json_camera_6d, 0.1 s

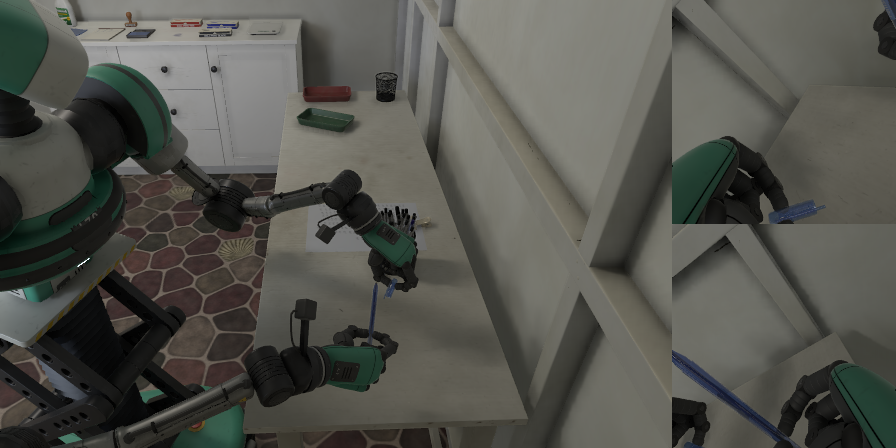R 61 185 838, 27 -22 94, 93 32 -19, 0, tips 17 37 106, 20 54 108, 6 45 63, -10 43 56, -22 42 51. L 115 125 965, 10 81 58, -87 -21 45, 1, tips 17 -35 107, 19 -55 108, 6 -45 63, -10 -43 56, -22 -41 51. Camera 1522, -1 -81 -59
{"right": {"position": [0.061, 0.185, 0.838], "rotation": [0.261, -0.922, -0.286, 0.928, 0.321, -0.189], "gripper": 0.000, "thumb": [0.017, 0.037, 0.106], "index": [0.020, 0.054, 0.108], "middle": [0.006, 0.045, 0.063], "ring": [-0.010, 0.043, 0.056], "little": [-0.022, 0.042, 0.051]}, "left": {"position": [0.115, 0.125, 0.965], "rotation": [-0.488, 0.551, -0.678, -0.867, -0.213, 0.451], "gripper": 0.001, "thumb": [0.017, -0.035, 0.107], "index": [0.019, -0.055, 0.108], "middle": [0.006, -0.045, 0.063], "ring": [-0.010, -0.043, 0.056], "little": [-0.022, -0.041, 0.051]}}

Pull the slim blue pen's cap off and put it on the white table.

{"right": {"position": [0.060, 0.190, 0.843], "rotation": [0.279, -0.919, -0.280, 0.925, 0.335, -0.180], "gripper": 0.000, "thumb": [0.019, 0.046, 0.102], "index": [0.021, 0.044, 0.102], "middle": [0.006, 0.045, 0.063], "ring": [-0.010, 0.042, 0.056], "little": [-0.021, 0.041, 0.052]}, "left": {"position": [0.116, 0.156, 1.003], "rotation": [-0.393, 0.480, -0.784, -0.919, -0.200, 0.339], "gripper": 0.000, "thumb": [0.019, -0.045, 0.102], "index": [0.021, -0.046, 0.102], "middle": [0.006, -0.045, 0.063], "ring": [-0.010, -0.043, 0.056], "little": [-0.022, -0.041, 0.051]}}
